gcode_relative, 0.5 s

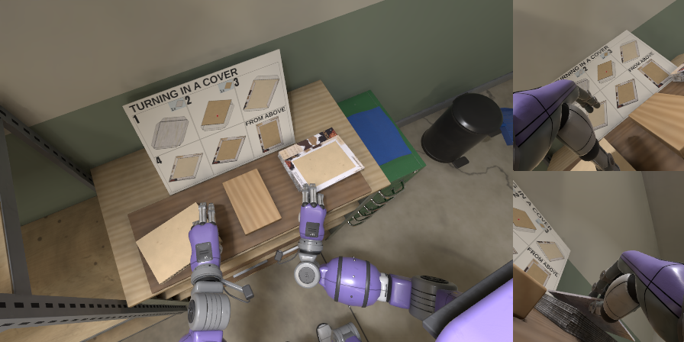R 505 -102 67, 81 -50 -32, 29 -14 95, 0, tips 15 38 124, 24 52 125, 6 52 125, -10 43 55. L 503 182 114, 52 -12 -85, -82 20 -53, 92, tips 15 7 125, 23 -100 126, 7 -100 125, -10 -40 66. Base. Camera 287 151 900, 36 -16 -92, -41 -91 0

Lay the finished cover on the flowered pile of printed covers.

T1 G91 G1 X-0.8 Y-0.1 Z-15.9 A1.9 B3.0 C-0.4 S10.9
T1 M100 (thumb) -0.4 -12.2 1.6
T1 M100 (index) 1.1 11.4 0.6
T1 M100 (middle) 0.1 12.0 1.1
T1 M100 (ring) 0.0 -0.6 1.7
T2 G91 G1 X0.0 Y0.0 Z0.0 A0.0 B0.0 C0.0 S92.0
